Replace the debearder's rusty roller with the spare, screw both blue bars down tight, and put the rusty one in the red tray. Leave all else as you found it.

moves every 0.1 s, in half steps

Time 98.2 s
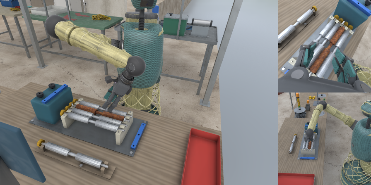C536 R467635418445583502503499600064e401567482

R438520532503564533500e572414526
R448518526504552529500e570438515
R468514513505530517500e544468506
R488506505
hold
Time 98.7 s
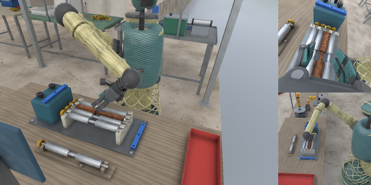C536 R458638423436573523533499594065e414554486

hold
R501500499
hold
hold
hold
R488514505499500501460e505486509
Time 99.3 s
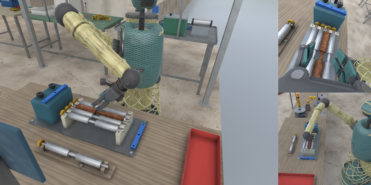C536 R458638423436573523533500594065e414554485

R476528509499500501460e511476515
R476536509500500500460e518474514
R484540506499498499479e524480508
R493538501e517494501
R499532501500500500500
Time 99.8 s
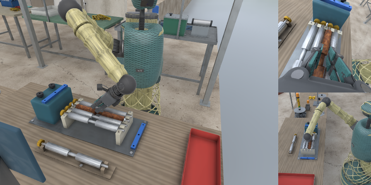C536 R453648424435573522533500595021e418549488

R500532500
R500530500
R501516501
R501504501
hold
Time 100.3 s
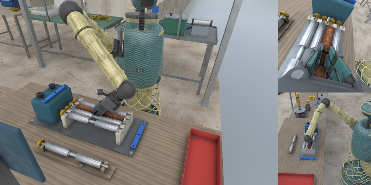C536 R453653424435573522533500594021e419551486

R500500500
R500500500500500500479
hold
hold
hold
R500500500
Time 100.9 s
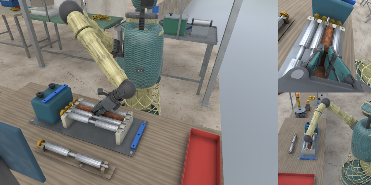C536 R453653424435573523533500594015e419551486

R500484500
R500466500e492488512
R500450500e495480518
R504444499e519462526
R522428491500494500500e544450530
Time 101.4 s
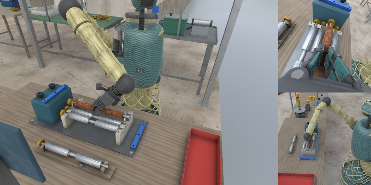C536 R453645424436573522533500594014e420546489

R541416479499486501500
R564426466499476501500
R580452454500468500500e557494491
R590474448501464501500e560506480
R595486446500464500500e562512476
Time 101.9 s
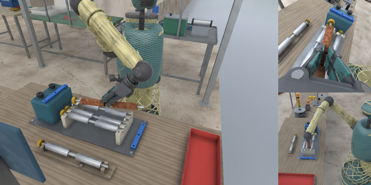C536 R470630414432573507510500600014e434541491

R597494447500462500500e565514476
R597498447499462501500e565516476
R597506447499462501500e561520475
R597508447499462499500e559522476
R597512447499462499500e558526477
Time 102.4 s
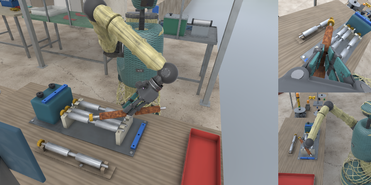C536 R497630399434573483475500597014e452546484

R596514448499462499500e555528477
R596516445500462500500e555530477
R595518446500462500500e552532477
R596520448499462499500e551534478
R596520448499462499500e549536480
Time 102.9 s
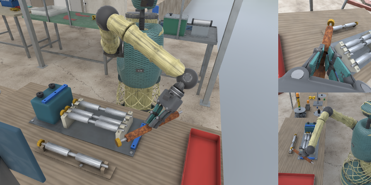C536 R523635384444573461443500582014e466555477

R595522446497462500500e548538478
R595524446497462500500e544544477
R594526449499462499500e535554471
R592526449499464499500e537556472
R593528448499464499500e542554478
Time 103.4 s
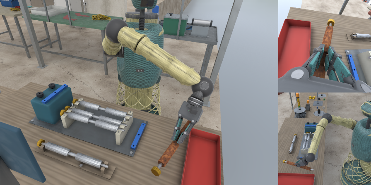C536 R548642370461573445418500558014e478568471

R592528449499464499500e545554481
R583528457499466499500e539550483
R564526466497474500500
R535514482497484500500
R512502495
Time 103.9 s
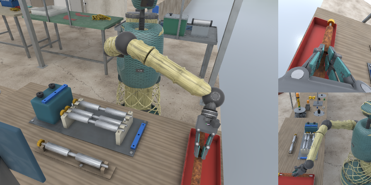C536 R567650359476573436406500535014e488580467

hold
hold
hold
hold
R501514501500502500500
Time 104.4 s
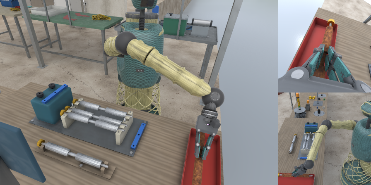C536 R567650359477573436406500534014e488580467

R504538502
R506562503e509530489
R503568503e505534487
R499554501
R499530501
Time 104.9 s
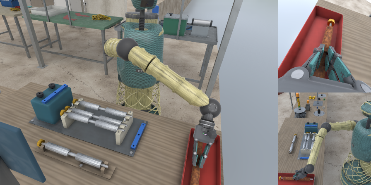C536 R568665359476573436406500535014e490587464

R500508503
hold
hold
R500502500500500500511
hold
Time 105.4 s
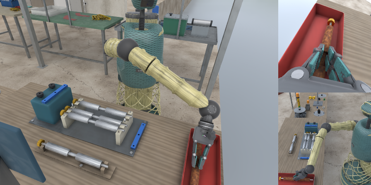C536 R568667359476573436406500535022e490587464

hold
hold
hold
hold
R500470500
R493442501500502500503e493472507
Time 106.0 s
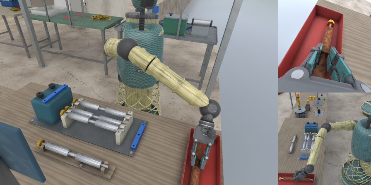C536 R568663359476573436406500535026e490587465

R463428504500512500500e477462507
R430436504500524500505e466460507
R405452503500534500500e460464507
R394466505500538500504e457470504
R386476506501540501500e456476502
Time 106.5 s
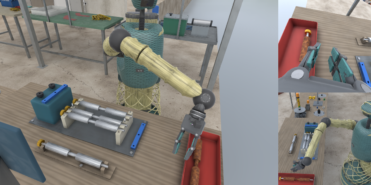C536 R546649360461573444418501558037e481577467

R384482506503540500503e456478502
R384486506501540501500e456484499
R384488506500542500504e455488498
R384490506500542500500e455492498
R382494507501540501503e455496498
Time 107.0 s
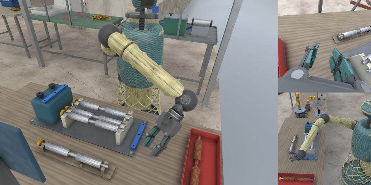C536 R514646362444573462445501584046e468572467

R384496506501540501500e456498497
R385496507501542501504e455502495
R385496507501542501500e455504495
R382500507501542501503e452508495
R384502506501540501500e453510496
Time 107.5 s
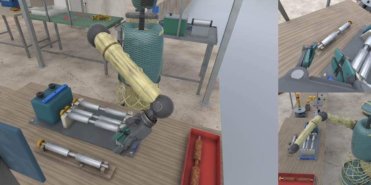C536 R483645364434573486480500598054e455572466

R384502506501540501504e452514495
R386502509500540500500e451514493
R386502506500540500504e452516495
R386506506501540501500e455522495
R391510508501540501500e455528492
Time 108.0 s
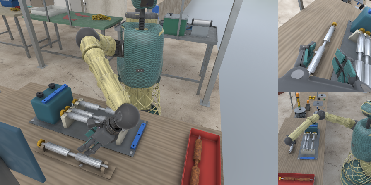C536 R452646366433573512517500598063e442576464

R403516507500536500500e465522494
R420518505499528501500e486510497
R457510504500514503500e501502499
R490502501501504501503
hold
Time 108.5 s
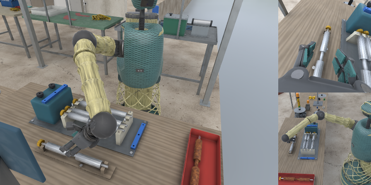C536 R438649367436573523534500594066e437579463

R500498500
hold
hold
R503500500
hold
hold
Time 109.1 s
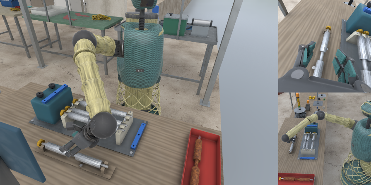C536 R438649367436573523534500594066e437579463

hold
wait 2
R488512505499500501460
R478526509499500501460
R476534509500500500460
R483538505500498500473
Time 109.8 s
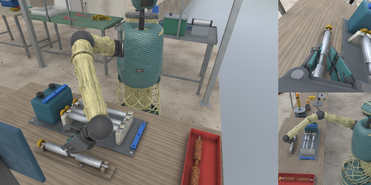C536 R434655368436573523533500594021e435579464

R491536502
R499534501
R501532501
R501530501e493518493
R501516501
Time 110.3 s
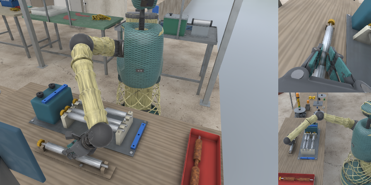C536 R434664368435573522533500594021e433583462

R500504500
hold
hold
R500500500499500499479
hold
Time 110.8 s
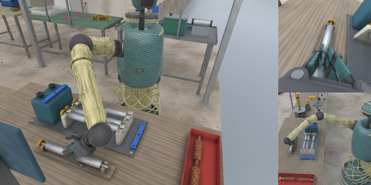C536 R434664368436573522533501594015e433583462

R500500500500500500500
hold
R500498500
R500480500
R501456501
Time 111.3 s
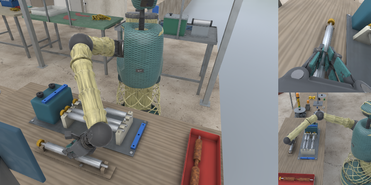C536 R433662368436573522533500594014e433583463

R506424513
R513402529e490442528
R519402548
R524414565e495416548
R529428576e506408557
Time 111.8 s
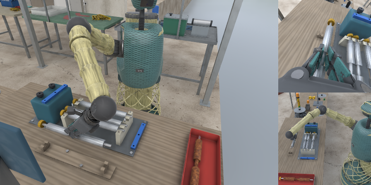C536 R438640380436573522533501595014e431566472

R533436586
R534448594
R534458596e499424561
R536470599e514424563
R539482602
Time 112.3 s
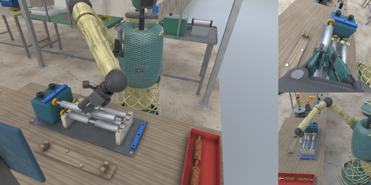C536 R447629405435573521532501595014e431543489

R538504601
R532526592
R524550568e495492510
R518560543e496510490
R509544519
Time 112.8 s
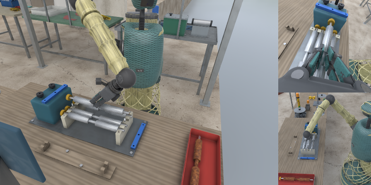C536 R453640424435573522533500594014e430537495

hold
hold
R501496501
hold
hold
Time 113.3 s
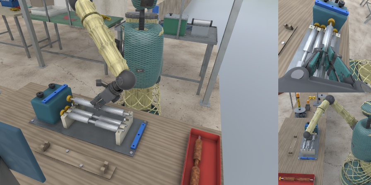C536 R453641424436573522533500594014e430538495

hold
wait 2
R503512503501500501500
R503528503501502504500
R503532500
R503524500
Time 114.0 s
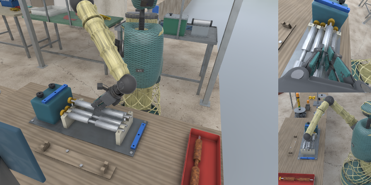C536 R454646424435572523534500594014e433540492

R501520501
R501520501
R503522500
R501520501e496512490
R501510501
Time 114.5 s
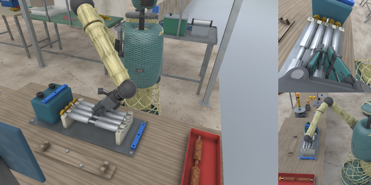C536 R454653424435572523534501594015e433542490

hold
R501500501500500500500
hold
R500502500500500500510
R500502500500500500506
hold
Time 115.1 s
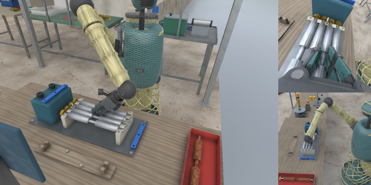C536 R454653424435572523534501594021e433543489

hold
hold
hold
hold
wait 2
R500468500
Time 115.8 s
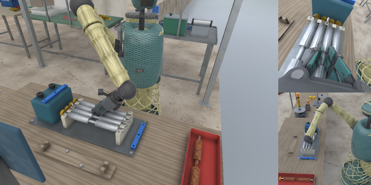C536 R454653424435572523534501594021e433543489

R504436499500496500503
R527420494500478500500e504466534
R554426486501456499505e513466535
R578446475501436499500e520470528
R590466475499426499504e520478522
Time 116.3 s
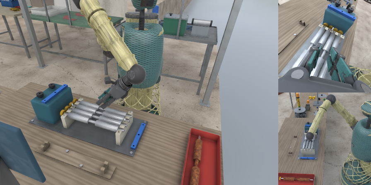C536 R464636421431573503504500600029e435534497

R595484473499422499500e513486515
R595494471501422499504e505492509
R595502471501422499500e497498503
R598510471500420497504e489502499
R599520472500420497500e482510492
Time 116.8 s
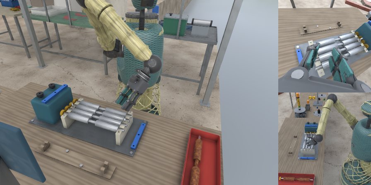C536 R490634413447573457436499577041e437532499

R596528475500422497500e477518483
R582540477501432499503e477526475
R562548482501448499500
R537536490500470497500
R514514498500488497500
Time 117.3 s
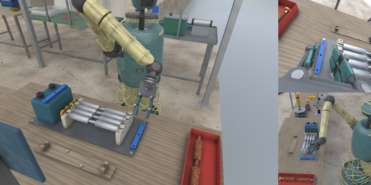C536 R509644408476574437406499534044e434538494

hold
hold
R499502499
hold
hold
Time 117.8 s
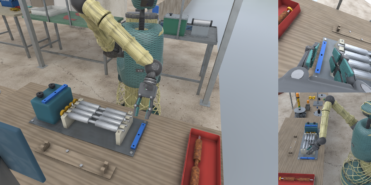C536 R509644408478574437406500533044e433538494

R499502499
R499502499
hold
hold
R491530478500500500490
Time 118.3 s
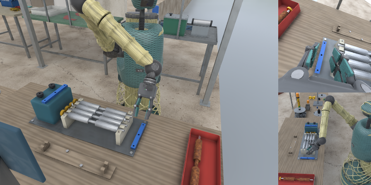C536 R509644407478574437406500533044e433538494

R484566458e505538461
R484590458e508550449
R489592473e514548453
R496574490e516536464
R500554497e513526475
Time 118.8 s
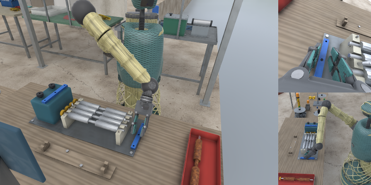C536 R506666400478574437406500533034e436549483

R500528500
hold
R501498501
hold
hold
hold
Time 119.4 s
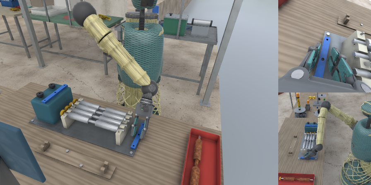C536 R506668400478574437406500533034e437551481

R501498501
R501498501
hold
hold
R500498500500500500466
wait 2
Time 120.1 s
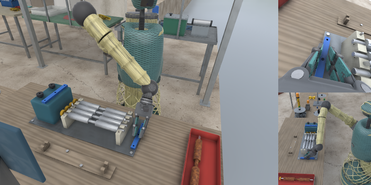C536 R506668400478574437406500533021e437550481

hold
R500480500
R500446500e486476523
R501414501e478464536
R501398501e477460543
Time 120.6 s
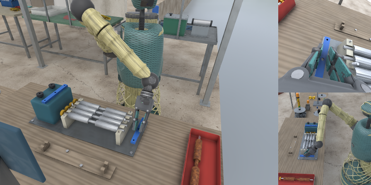C536 R506655400478574437406500533021e434546486

R494396503e474460545
R484406506e467464544
R463428512e455472543
R438458521e441480543
R430488524e439490534
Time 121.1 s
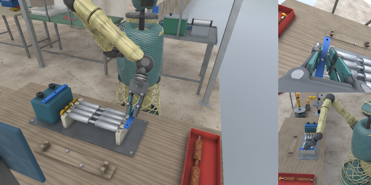C536 R496636403478574437406500533021e423537498

R435514521500502500500e448500520
R458524514
R483520505
hold
R501502501
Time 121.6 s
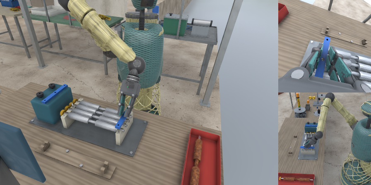C536 R488640406478574437406500534021e415538500

hold
hold
hold
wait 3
R501506499
R501512499500498500500
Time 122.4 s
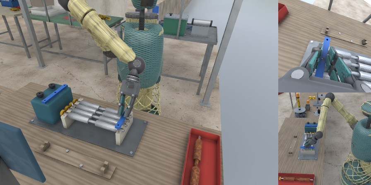C536 R488640406478574437406500534021e416538500

R501516499
R500520500
R501522501
R501520501e501510489
R500512500
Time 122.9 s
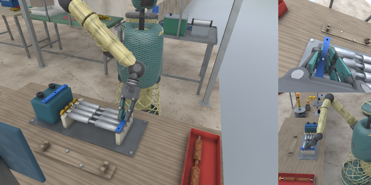C536 R489646406478574437406500533021e417540498

R500504500500500500500
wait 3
R501504499
hold
R504504499
R504504502
